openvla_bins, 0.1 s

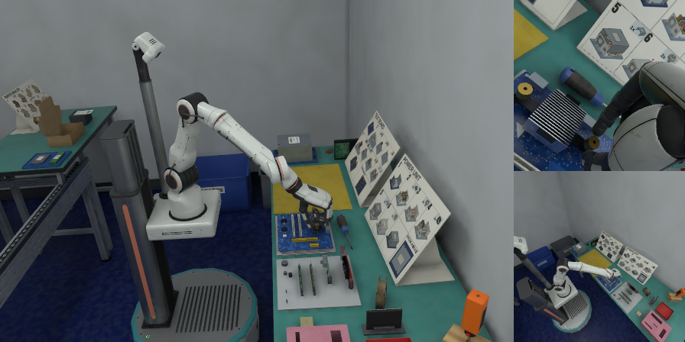R 227 199 1733, 9 89 44, 99 -12 3, 11, tips 21 44 177, 22 90 179, 9 62 105, -14 57 94, -31 56 84. Base. Camera 1048, -9 -88 -46

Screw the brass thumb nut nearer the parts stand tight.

128 129 128 127 122 125 20 128 128 128 128 128 128 128 128 128 128 128 128 128 128 128 128 128 128
